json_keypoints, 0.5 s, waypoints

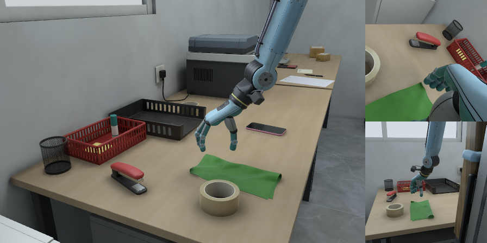R 725 213 95, 0 1 -100, 89 46 1, 71, tips 15 4 125, 21 90 126, 4 90 125, -12 92 122, -28 92 108. Camera 422 1000 483, 44 -83 -35, -89 -46 -2
{"arm": {"points": [724.5, 211.4, 215.0, 684.8, 191.6, 94.6, 765.2, 233.6, 95.3], "thumb": [15.0, 4.5, 124.8], "index": [20.9, 90.4, 125.6], "middle": [4.1, 90.2, 125.0], "ring": [-12.3, 91.8, 121.6], "little": [-27.7, 92.3, 107.7]}}

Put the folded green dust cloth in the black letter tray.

{"arm": {"points": [733.8, 216.0, 208.6, 689.0, 213.6, 88.7, 778.4, 218.5, 88.6], "thumb": [14.9, 7.4, 124.8], "index": [20.9, 88.7, 125.6], "middle": [4.1, 89.4, 124.9], "ring": [-12.3, 90.9, 121.6], "little": [-27.7, 92.3, 108.7]}}
